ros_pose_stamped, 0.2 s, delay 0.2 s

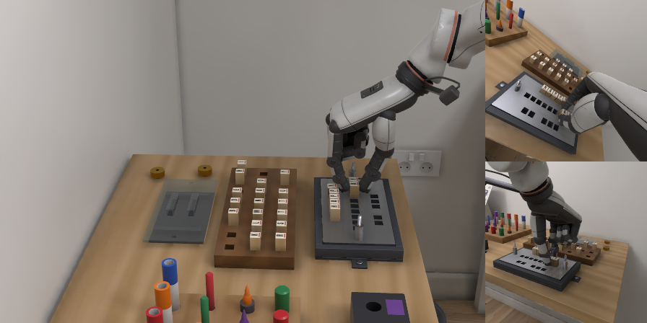R 293 -421 53, 4 -1 -100, 92 -38 4, 3, tips 19 50 177, 22 84 178, 10 64 89, -15 61 80, -31 59 73. Base. Camera 781 586 642, -25 -86 -44, -96 28 -2
pose: {position: {x: 0.2930, y: -0.4214, z: 0.0528}, orientation: {x: 0.830, y: 0.557, z: 0.012, w: 0.015}}
gripper: {position: 0.0026}
thumb: {thumb_x: 0.0192, thumb_y: 0.0500, thumb_z: 0.1769}
index: {index_x: 0.0223, index_y: 0.0835, index_z: 0.1780}
middle: {middle_x: 0.0096, middle_y: 0.0642, middle_z: 0.0893}
ring: {ring_x: -0.0146, ring_y: 0.0609, ring_z: 0.0798}
little: {little_x: -0.0312, little_y: 0.0594, little_z: 0.0725}
base: {forward: 0.0000, left: 0.0000, turn_left: 0.000}

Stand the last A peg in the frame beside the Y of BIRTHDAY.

pose: {position: {x: 0.2930, y: -0.4217, z: 0.0523}, orientation: {x: 0.830, y: 0.557, z: 0.012, w: 0.015}}
gripper: {position: 0.0072}
thumb: {thumb_x: 0.0192, thumb_y: 0.0473, thumb_z: 0.1769}
index: {index_x: 0.0219, index_y: 0.0862, index_z: 0.1779}
middle: {middle_x: 0.0096, middle_y: 0.0642, middle_z: 0.0891}
ring: {ring_x: -0.0149, ring_y: 0.0606, ring_z: 0.0801}
little: {little_x: -0.0303, little_y: 0.0589, little_z: 0.0730}
base: {forward: -0.0002, left: 0.0000, turn_left: 0.000}
